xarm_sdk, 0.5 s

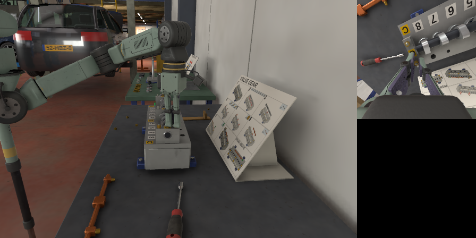R 772 -125 179, 1 0 -100, 37 93 0, 9. Base. Camera 729 -797 418, 8 94 -33, 100 -8 2
arm.set_servo_cartesian([772.2, -125.0, 179.3, -180.0, 0.4, 158.3])
arm.set_gripper_position(63)
base.move(0.0, 0.0, 0.0)

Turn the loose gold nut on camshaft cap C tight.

arm.set_servo_cartesian([777.4, -120.7, 179.2, -180.2, 0.1, 92.7])
arm.set_gripper_position(3)
base.move(0.0, -0.1, 0.0)
